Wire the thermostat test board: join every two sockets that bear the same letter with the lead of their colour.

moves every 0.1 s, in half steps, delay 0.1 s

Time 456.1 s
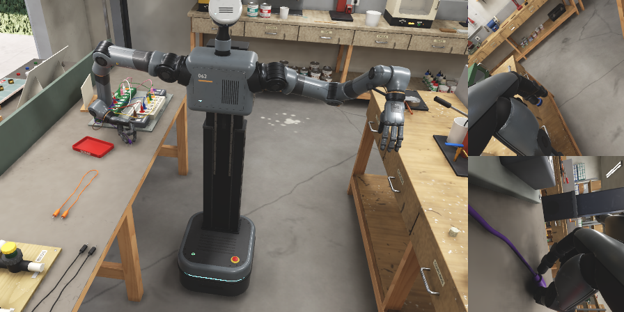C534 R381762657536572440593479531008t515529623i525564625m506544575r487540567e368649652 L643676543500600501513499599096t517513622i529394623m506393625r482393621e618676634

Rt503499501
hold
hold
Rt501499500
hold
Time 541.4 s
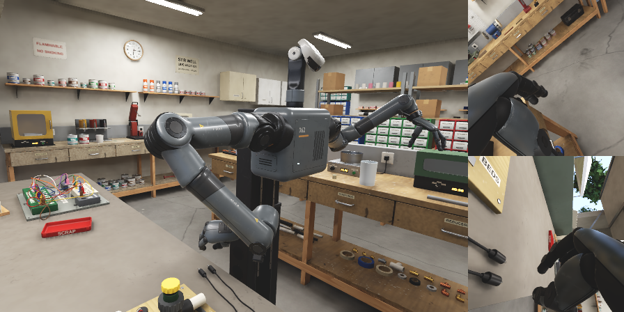C510 R484608444472571564404479482009t517529623i525565625m506544575r487540567e460518408 L719539552500600501432499573096t517513622i529394623m506393625r482393621e632539591

B516500500
B510500500
hold
hold
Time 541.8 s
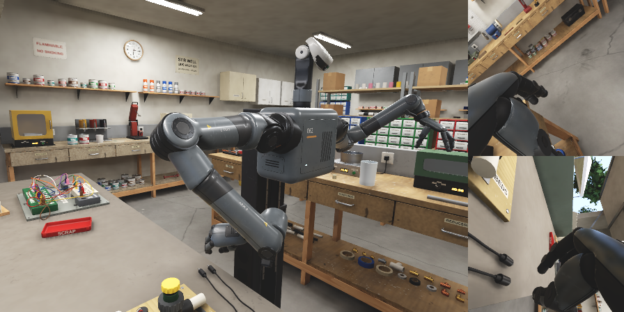C510 R489608439472571564404478482009t517529623i525565625m506544575r487540567e465518403 L724539547500600501432499573096t517513622i529394623m506393625r482393621e637539586

hold
hold
hold
hold
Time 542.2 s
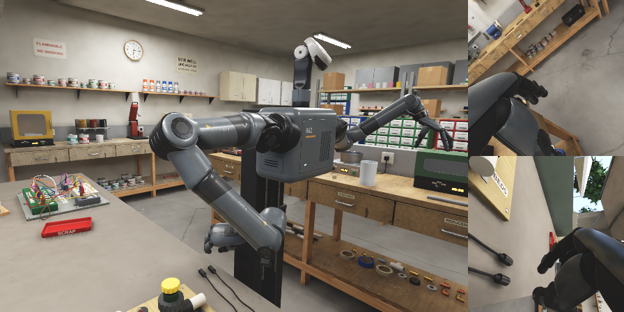C510 R488608440472572564404479482009t517529623i525565625m506544575r487540567e465518403 L723539548500600501432499573096t517513622i529394623m506393625r482393621e637539586

hold
hold
R492528505500502500500
R486552507500504498500
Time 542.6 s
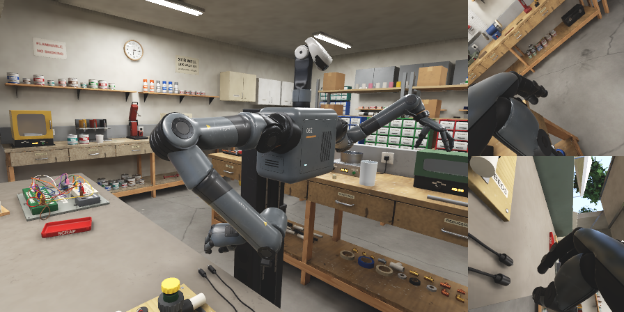C510 R488608440472571564404479483009t517529623i525565625m506544575r487540567e465518403 L723539548500600501432499573096t517513622i529394623m506393625r482393621e637539586

R490540507
R496514502
hold
hold
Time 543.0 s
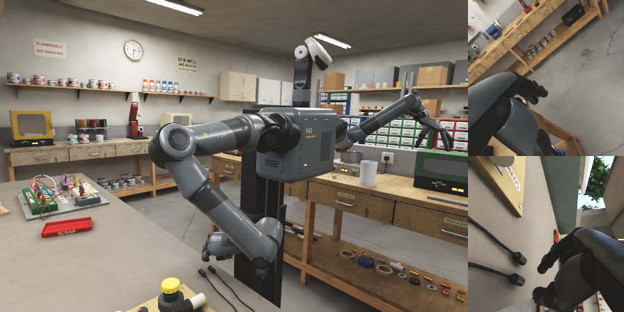C510 R486615441474572565403479484009t517529623i525565625m506544575r487540567e463524405 L723539547500600501432499573096t517513622i529394623m506393625r482393621e637539586

R500500500
hold
hold
R500500498
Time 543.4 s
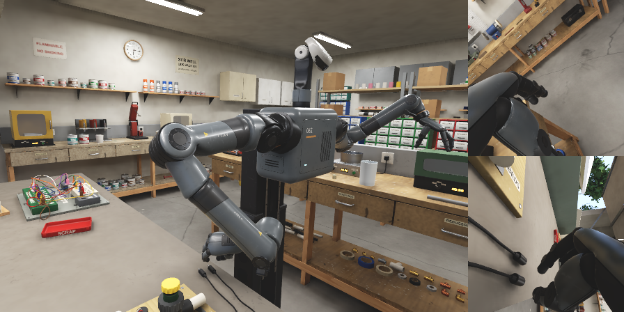C510 R486615441474572565403479484009t517529623i525565625m506544575r487540567e463524405 L723539548500600501432499573096t517513622i529394623m506393625r482393621e637539586

hold
hold
hold
R500504500
R498506500
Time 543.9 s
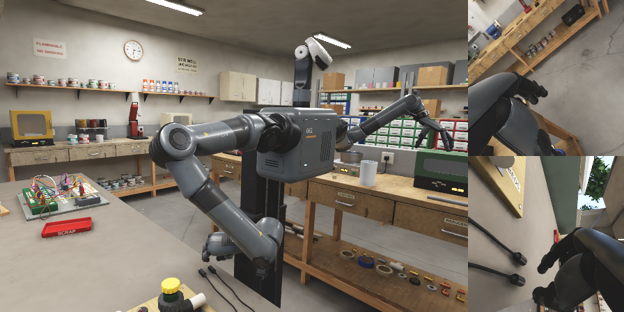C510 R486615440474572565403479484009t517529623i525565625m506544575r487540567e463524405 L723539548500600501432499573096t517513622i529394623m506393625r482393621e637539586

R498508502
R498508502
R498510502
R498510502498500500500
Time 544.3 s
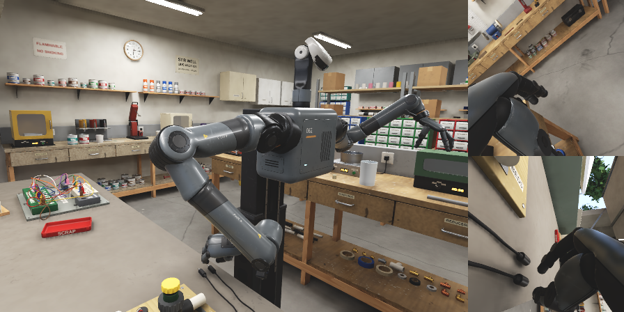C510 R486617441474572565403479484009t517529623i525565625m506544575r487540567e463525405 L723539548500600501432499573096t517513622i529394623m506393625r482393621e637539586

R498508502
R496508500
R496508500
R498508502
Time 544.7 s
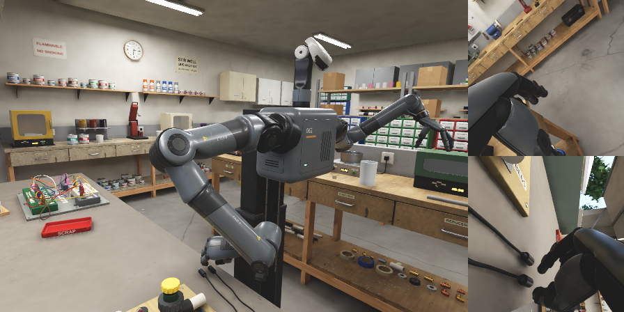C510 R485619441474572564403479484009t517529623i525565625m506544575r487540567e463527406 L723539548500600501432499573096t517513622i529394623m506393625r482393621e637539586

R500510502
R500512500
R500512500
R498510500
